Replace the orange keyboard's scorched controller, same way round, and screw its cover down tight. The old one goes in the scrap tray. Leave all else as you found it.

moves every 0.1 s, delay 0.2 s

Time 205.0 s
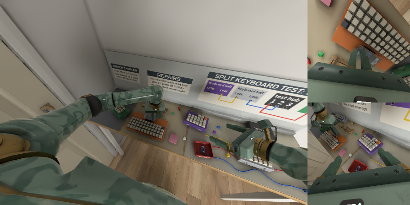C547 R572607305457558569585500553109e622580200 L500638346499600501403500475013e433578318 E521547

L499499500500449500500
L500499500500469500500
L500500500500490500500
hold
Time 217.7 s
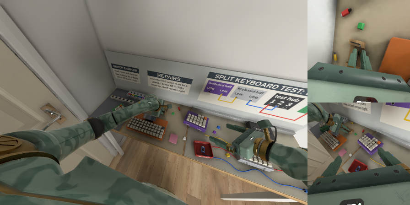C547 R573607305457558569585500553109e622580200 L514646365536585540470550419014e435597303 E521547

hold
L501500502
hold
L500499500
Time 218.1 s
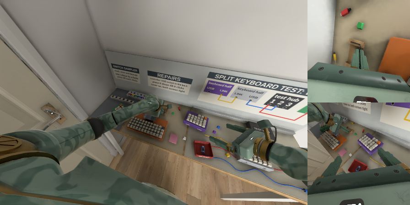C547 R572607305457558569585500553109e622580200 L514646365536585539470550419002e435597303 E521547

L499495499
L499488500
L500480500
L500475500
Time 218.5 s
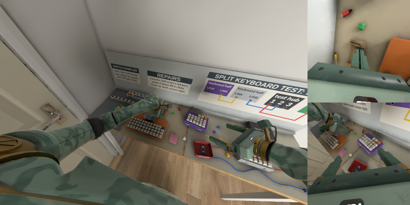C547 R572607305457558569585500553109e622580200 L514644365536585539470550419002e434597303 E521547

L500480500
L500488500
L500494500
hold
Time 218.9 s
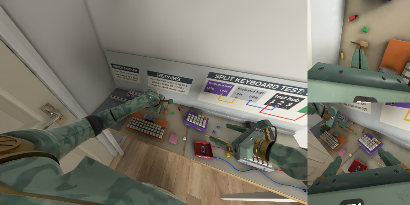C547 R572607305457558569585500553109e622580200 L514636365536585540470550419002e434595305 E521547

hold
hold
L498499499504505503500
L496498497508512506500e490495503
L493496495513521510500
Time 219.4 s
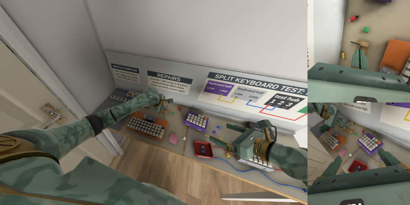C547 R572607305457558569585500553109e622580200 L514635365536585540469551420002e434595305 E521547

L490495494518527514500
L489495493520530517500
L489495493521530519500
L490495494521530520500
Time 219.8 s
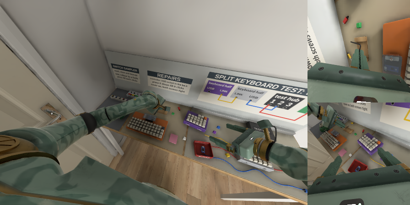C547 R572607305457558569585500553109e622580200 L511633363535581547436557449002e427593306 E521547

L490495494520529520500
L489494493520528521500e484486506
L489494493520528522500
L489495494520527524500
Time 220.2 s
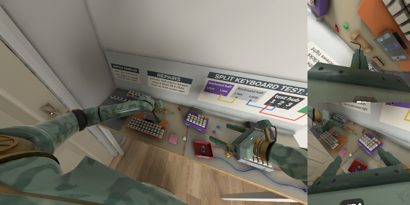C547 R572607305457558569585500553109e622580200 L506631360534576556408540501002e420588307 E521547

L489495493520527524500
L489495493519526525500
L489494494519525526500
L490494493519524527500e493487506
